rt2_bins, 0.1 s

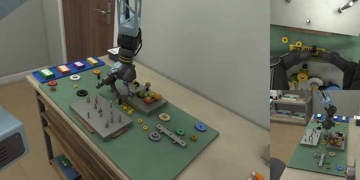R 681 39 51, -10 1 -99, 10 99 0, 16, tips 0 -21 158, 30 122 159, 0 18 160, -30 122 159. Camera 47 -420 596, 72 44 -54, 57 -82 10

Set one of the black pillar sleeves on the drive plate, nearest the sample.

0 128 128 125 128 128 128 229 128 128 128 128 128 128 128 128 128 128 128 128
